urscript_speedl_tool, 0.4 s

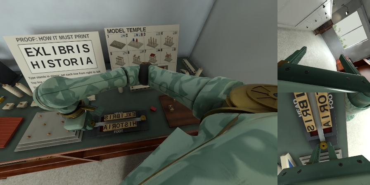R -209 398 147, 0 100 0, 14 0 -99, 24. L -197 712 -539, 28 8 -96, -66 -71 -25, 110. Base. Head -38 51. Camera 1233, 0 78 63, 100 0 0

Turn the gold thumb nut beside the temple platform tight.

speedl(in_tool([0.001, -0.001, 0.000, -0.01, 0.01, 2.18]), a=5) # right
rq_move(254) # right
speedl(in_tool([0.000, 0.000, 0.000, 0.00, 0.00, 0.00]), a=5) # left
rq_move(0) # left
set_base([0.000, 0.000, 0.000])
set_head([0.00, 0.00])
